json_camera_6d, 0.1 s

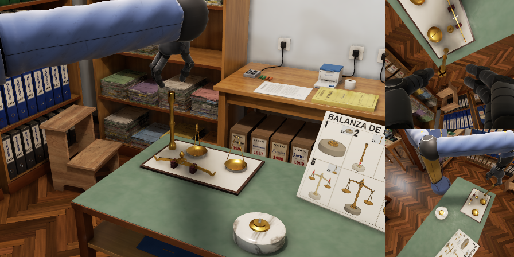R -77 -179 1593, -11 80 59, -88 20 -43, 66, tips 0 -45 176, 15 43 178, -15 43 178. Base. Camera 1670, 0 -91 -41
{"arm": {"position": [-0.077, -0.179, 1.593], "rotation": [0.467, 0.567, -0.679, -0.878, 0.204, -0.433], "gripper": 0.066, "thumb": [0.000, -0.045, 0.176], "index": [0.015, 0.043, 0.178], "middle": [-0.015, 0.043, 0.178]}, "base": [0.000, 0.000, 0.000]}

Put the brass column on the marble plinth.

{"arm": {"position": [-0.080, -0.183, 1.624], "rotation": [0.676, 0.413, -0.610, -0.735, 0.319, -0.599], "gripper": 0.066, "thumb": [0.000, -0.046, 0.176], "index": [0.015, 0.043, 0.178], "middle": [-0.015, 0.043, 0.178]}, "base": [0.000, 0.000, 0.000]}
